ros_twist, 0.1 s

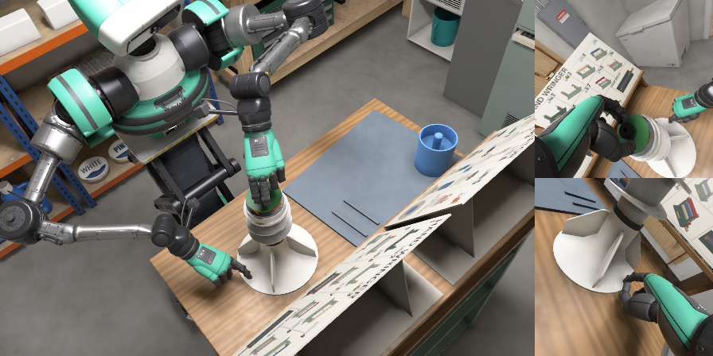R 475 -156 880, 3 2 -100, 87 49 3, 0, tips 33 78 94, 29 110 121, 5 41 64, -10 38 59, -22 38 55. L 519 -20 1173, -1 1 -100, -84 54 2, 39, tips 15 -19 124, 23 -73 125, 6 -73 125, -10 -40 66, -21 -39 60. Base. Camera 1040 -304 1964, -53 31 -79, 63 77 -12

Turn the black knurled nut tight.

right_twist: {linear: {x: 0.000, y: 0.000, z: 0.000}, angular: {x: 0.00, y: 0.00, z: 0.00}}
right_gripper: {position: 0.000}
right_thumb: {thumb_x: 0.000, thumb_y: 0.000, thumb_z: 0.000}
right_index: {index_x: 0.000, index_y: 0.000, index_z: 0.000}
right_middle: {middle_x: 0.000, middle_y: 0.000, middle_z: 0.000}
right_ring: {ring_x: 0.000, ring_y: 0.000, ring_z: 0.000}
right_little: {little_x: 0.000, little_y: 0.000, little_z: 0.000}
left_twist: {linear: {x: 0.005, y: 0.000, z: 0.005}, angular: {x: -0.04, y: -0.03, z: 2.12}}
left_gripper: {position: 0.039}
left_thumb: {thumb_x: 0.000, thumb_y: 0.000, thumb_z: 0.000}
left_index: {index_x: 0.000, index_y: 0.000, index_z: 0.000}
left_middle: {middle_x: 0.000, middle_y: 0.000, middle_z: 0.000}
left_ring: {ring_x: 0.000, ring_y: 0.000, ring_z: 0.000}
left_little: {little_x: 0.000, little_y: 0.000, little_z: 0.000}
cmd_vel: {linear: {x: 0.000, y: 0.000}, angular: {z: 0.00}}
